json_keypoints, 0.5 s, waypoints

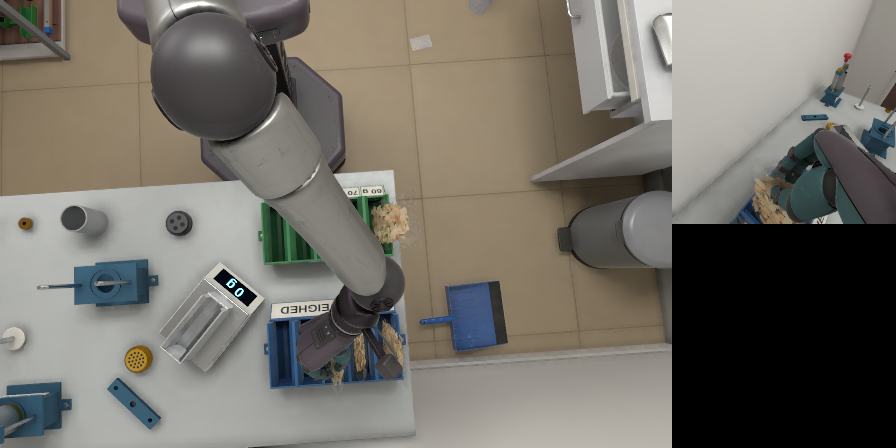R 686 177 247, 47 15 -87, 31 -95 0, 2, tips 15 36 124, 21 53 125, 4 54 125, -12 50 122, -28 50 110. Base. Camera 522 196 1037, -10 1 -99, 6 100 0
{"arm": {"points": [629.3, 159.1, 350.7, 682.7, 188.0, 246.6, 689.6, 167.0, 246.6], "thumb": [15.5, 36.1, 123.7], "index": [21.4, 52.9, 124.9], "middle": [3.9, 53.5, 124.7], "ring": [-12.3, 49.8, 121.9], "little": [-27.7, 50.4, 109.6]}, "base": [0.0, 0.0, 0.000]}

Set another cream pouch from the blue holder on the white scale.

{"arm": {"points": [629.5, 159.2, 356.9, 683.1, 187.1, 252.7, 689.3, 168.0, 252.8], "thumb": [16.0, 41.2, 122.2], "index": [21.0, 49.6, 123.7], "middle": [4.0, 53.5, 124.8], "ring": [-12.9, 49.4, 122.0], "little": [-27.6, 50.4, 109.6]}, "base": [0.0, 0.2, 0.000]}
